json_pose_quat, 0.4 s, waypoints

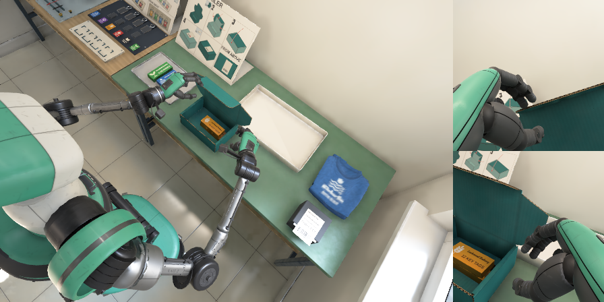R 590 -175 145, 16 53 -83, 94 16 29, 37, tips 15 21 125, 24 73 125, 6 73 125, -10 40 66, -22 39 60. L 601 53 235, 72 -35 -60, -66 -9 -74, 35, tips 15 -22 125, 24 -72 125, 6 -72 126, -10 -41 66, -21 -39 59. Base. Camera 163 -381 974, 39 22 -89, 66 -74 11
{"right": {"position": [0.590, -0.175, 0.145], "rotation": [0.102, -0.590, -0.754, -0.270], "gripper": 0.037, "thumb": [0.015, 0.021, 0.125], "index": [0.024, 0.073, 0.125], "middle": [0.006, 0.073, 0.125], "ring": [-0.010, 0.040, 0.066], "little": [-0.022, 0.039, 0.060]}, "left": {"position": [0.601, 0.053, 0.235], "rotation": [0.161, -0.610, 0.654, -0.417], "gripper": 0.035, "thumb": [0.015, -0.022, 0.125], "index": [0.024, -0.072, 0.125], "middle": [0.006, -0.072, 0.126], "ring": [-0.010, -0.041, 0.066], "little": [-0.021, -0.039, 0.059]}, "base": [0.000, 0.000, 0.000]}

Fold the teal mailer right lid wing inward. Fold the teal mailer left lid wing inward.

{"right": {"position": [0.658, -0.204, 0.170], "rotation": [0.238, -0.660, -0.646, -0.300], "middle": [0.006, 0.072, 0.125], "little": [-0.021, 0.039, 0.059]}, "left": {"position": [0.612, 0.148, 0.217], "rotation": [-0.060, -0.664, 0.650, -0.366], "gripper": 0.034, "thumb": [0.015, -0.023, 0.125], "middle": [0.006, -0.071, 0.125], "ring": [-0.010, -0.041, 0.065]}}
